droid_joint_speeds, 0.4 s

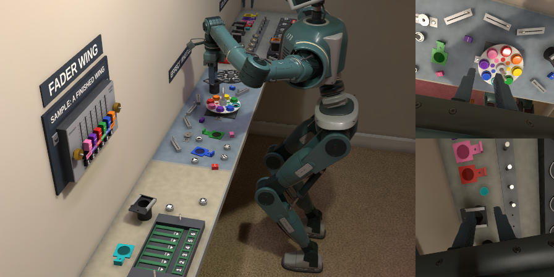R joints 116 70 -103 46 -101 100 -120, 417 -694 1008, 0 -17 -98, -100 -4 0, 32. L joints 121 62 -99 115 -69 101 -127, 379 269 1024, 0 0 -100, -1 -100 0, 32. Torso joints 313. Base. Camera -41 2045 1885, 21 -83 -53, -97 -24 0

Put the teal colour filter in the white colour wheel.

[-0.33, 0.05, -0.01, -0.03, 0.13, -0.30, 0.05, 0.71, 0.00, 0.01, 0.00, 0.00, 0.00, 0.00, 0.00, 0.71, 0.000, 0.000, 0.000, 0.000]
